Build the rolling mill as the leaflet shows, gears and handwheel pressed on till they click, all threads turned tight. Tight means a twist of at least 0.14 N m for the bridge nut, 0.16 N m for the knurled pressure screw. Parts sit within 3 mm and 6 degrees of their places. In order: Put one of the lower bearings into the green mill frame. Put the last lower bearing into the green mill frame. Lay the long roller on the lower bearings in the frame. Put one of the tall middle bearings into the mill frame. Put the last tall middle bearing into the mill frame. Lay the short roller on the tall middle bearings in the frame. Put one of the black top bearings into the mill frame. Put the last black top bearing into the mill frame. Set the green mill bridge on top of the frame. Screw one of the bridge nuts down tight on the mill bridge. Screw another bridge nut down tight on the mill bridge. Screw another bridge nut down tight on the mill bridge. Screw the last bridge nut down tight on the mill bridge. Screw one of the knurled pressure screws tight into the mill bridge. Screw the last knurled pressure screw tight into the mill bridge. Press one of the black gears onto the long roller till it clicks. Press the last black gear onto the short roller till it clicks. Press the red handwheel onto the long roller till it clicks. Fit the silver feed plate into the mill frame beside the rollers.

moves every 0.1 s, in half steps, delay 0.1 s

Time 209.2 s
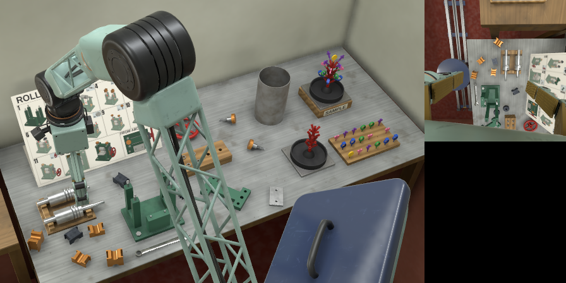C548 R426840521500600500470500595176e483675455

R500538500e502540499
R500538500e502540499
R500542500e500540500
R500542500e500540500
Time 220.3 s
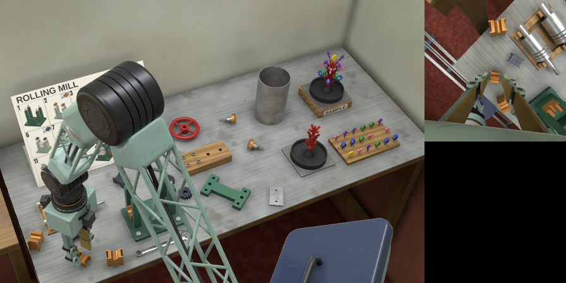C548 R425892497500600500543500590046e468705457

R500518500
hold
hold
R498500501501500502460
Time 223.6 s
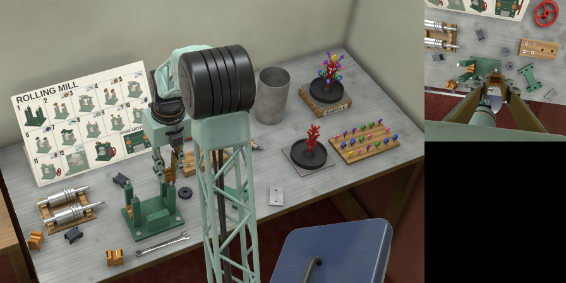C548 R485860544499600499590501544028e511695463

hold
hold
R500504500498502501500
R500510500497502500500
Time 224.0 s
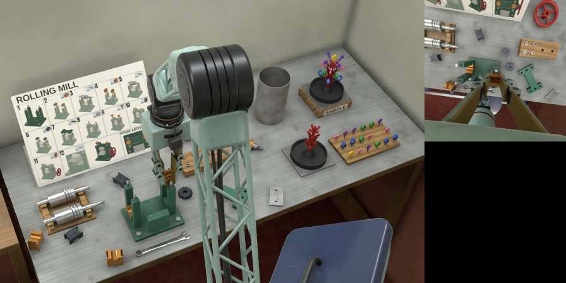C548 R485861544500600500590500544028e511695463

R500514500
R500518500
R500538500
R500558500
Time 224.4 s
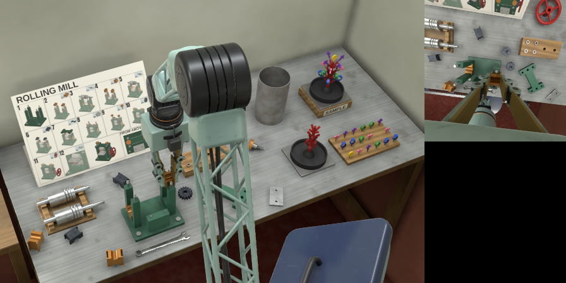C548 R485864544500600499590500544028e510696465

R498570501
R500568500
R500562500
R500552500
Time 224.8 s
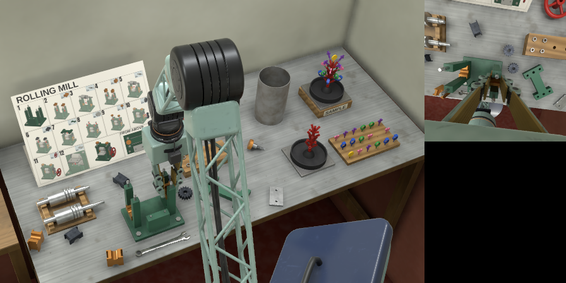C548 R485878544500600499590500543028e507702475

R500536500
R500522500
hold
hold
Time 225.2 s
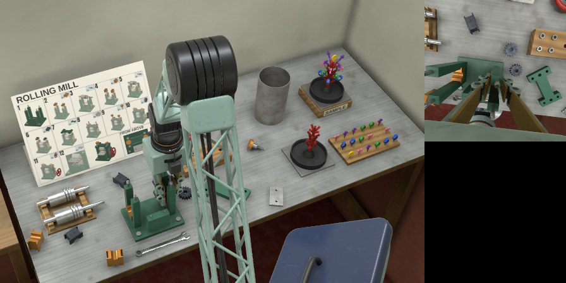C548 R485887544500600499590500543028e505705481

R500504500500500500510
R500504500500500500509
hold
hold
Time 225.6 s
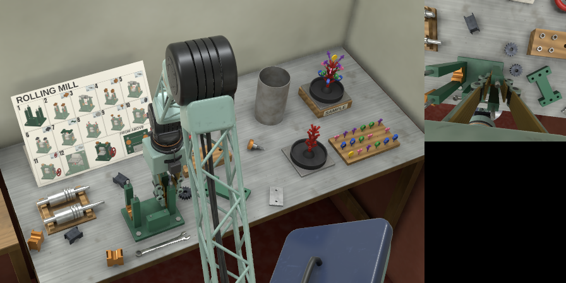C548 R485887544500600499590500543034e505705482

R500494500
R500470500
R500440500
R500408500
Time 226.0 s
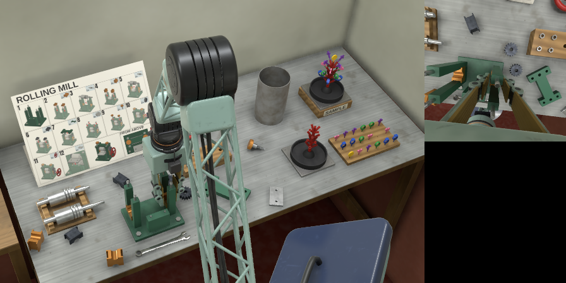C548 R485885545500600499590500543037e505704480

R500392500
R497390500498502501500
R492402499498506501511
R472428495499518498500
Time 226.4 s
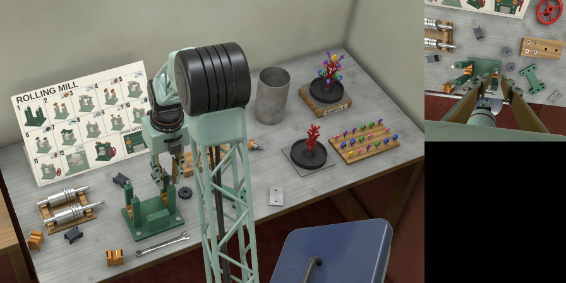C548 R485863544500600500590500543038e510696464

R447456491499532498500
R421480489497548500500
R405492483497560500500
R398500484498562501500
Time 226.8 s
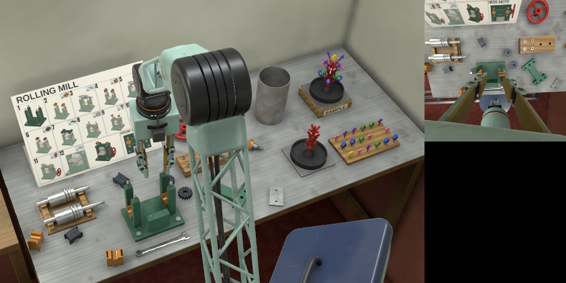C548 R475852543500600500598500521048e508693457

R397502482500562503500
R398508484500562503500
R397520482500564503500
R398536484501562504500
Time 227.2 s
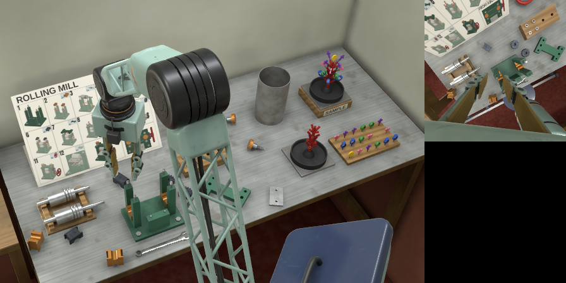C548 R452852539501600500596499473049e497696458

R402554483501560504500
R406568485501558504500
R409576486501556504500
R414576485501552504500
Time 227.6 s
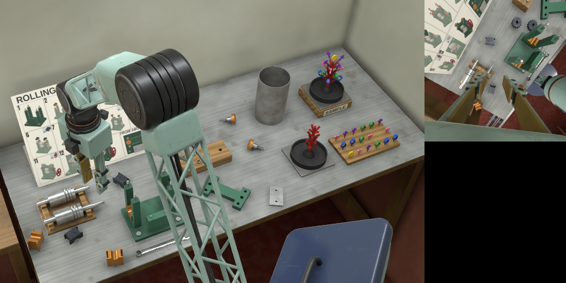C548 R431863536502600500574499433048e483702464

R425576487501546504500
R441572490501536504500
R467556494501520504500
R487538499
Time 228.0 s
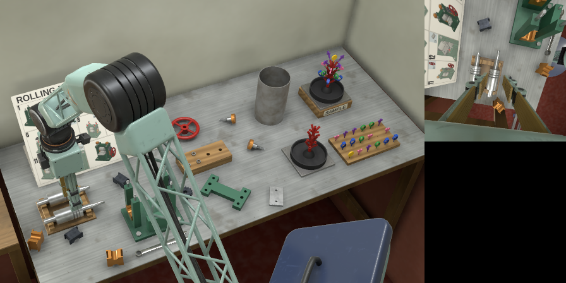C548 R414879533502600500546499411049e468711471

R498518501
R500506500501500504500
hold
hold
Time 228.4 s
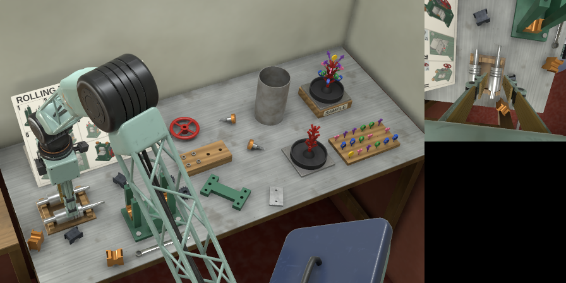C548 R413884533501600500543500410049e466713473

R502522499
R502542499
R500548500
R499536498
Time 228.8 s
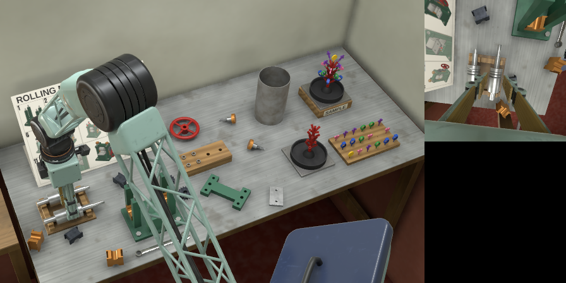C548 R413888533500600500544500410049e465715475

R500520500
hold
hold
R499500498500500500460
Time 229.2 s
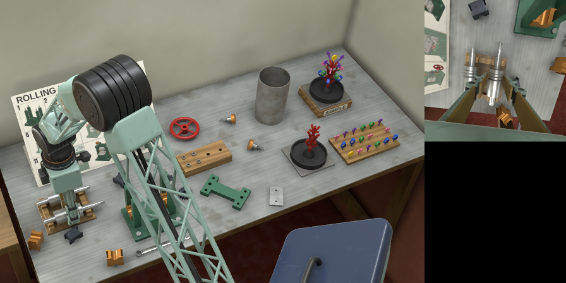C548 R413893533500600500544500410049e463718477

R500500500500500500460
R500500500500500500460
hold
R500500500500500500460
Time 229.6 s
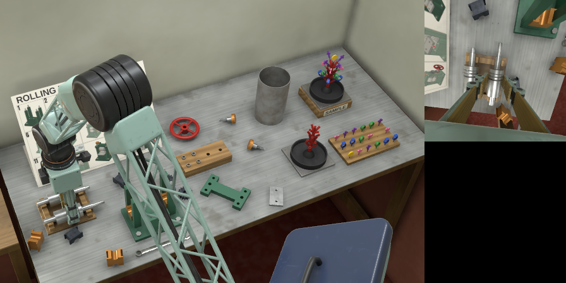C548 R413893533500600500544500410041e463718477

hold
hold
hold
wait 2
R500470500
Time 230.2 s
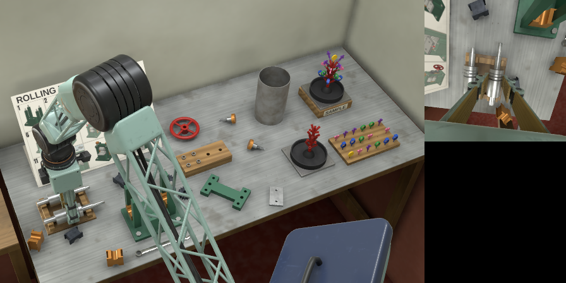C548 R413893533500600500544500410040e463718477

R506438501
R527406503
R549392507
R569392508
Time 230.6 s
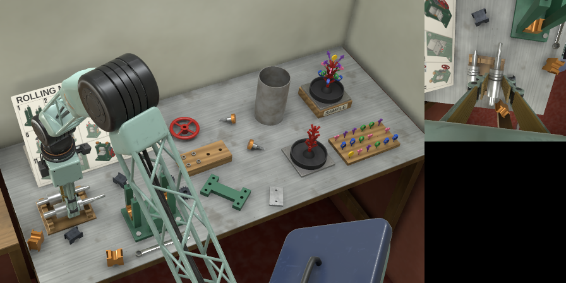C548 R415883533500600500544500410040e468712472

R575400509
R580408510
R583410510
R589424511
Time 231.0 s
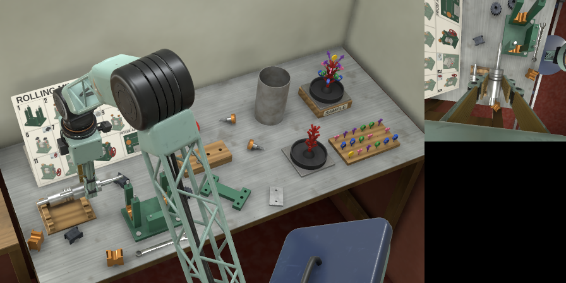C548 R431862535499600500544500410040e485701462

R597440513
R607464513
R614482513
R610498513
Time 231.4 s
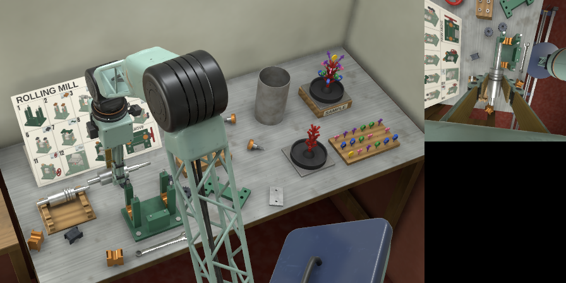C548 R452849537498600500544500410040e500694455

R596506511
R568526506
R538548505
R516568501
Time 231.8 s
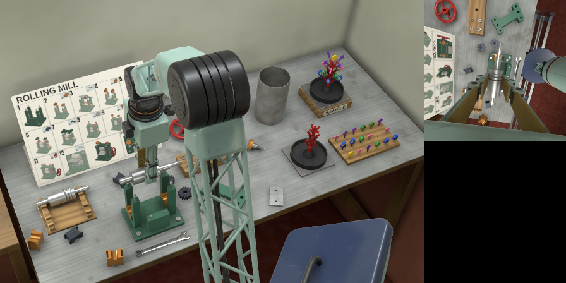C548 R472852539498600500543501410040e508692455

R504574499
R500576500
R498574501
R499558498
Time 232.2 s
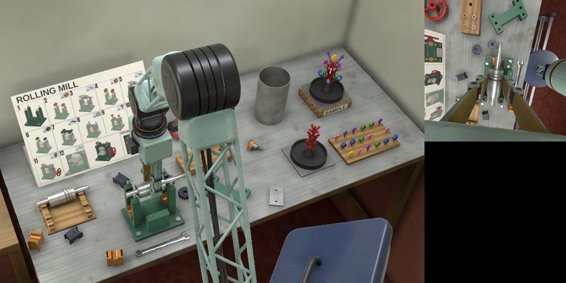C548 R474869539500600500543500410040e504697465

R499536498
R500512497
R500500500
hold
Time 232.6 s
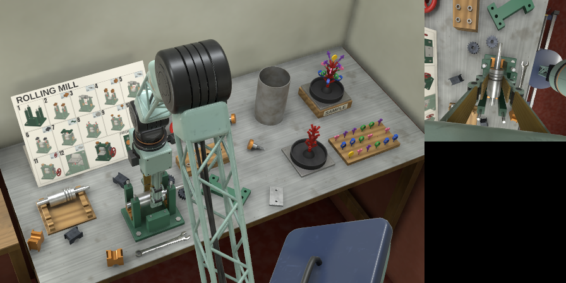C548 R474879539500600500544500410040e501701472

R500494500
hold
R500498500
R500502500
